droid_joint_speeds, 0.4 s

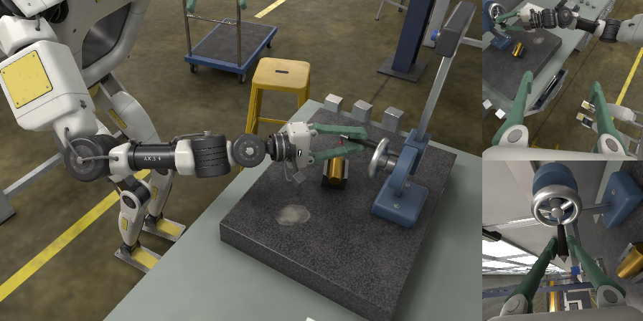R joints 69 21 -30 75 -18 -4 -52, 871 -147 1103, 83 56 1, 1 0 -100, 18. L joints 129 32 -55 139 -80 5 -46, 419 30 1257, 32 -60 -73, -93 -35 -11, 124. Torso joints 466. Camera 958 -894 1694, -33 65 -68, 89 45 0

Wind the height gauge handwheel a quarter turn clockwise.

[-0.01, -0.01, 0.01, -0.01, 0.01, 0.02, 0.00, 0.69, 0.00, 0.00, 0.00, 0.00, 0.00, 0.00, 0.00, 0.00, 0.000]
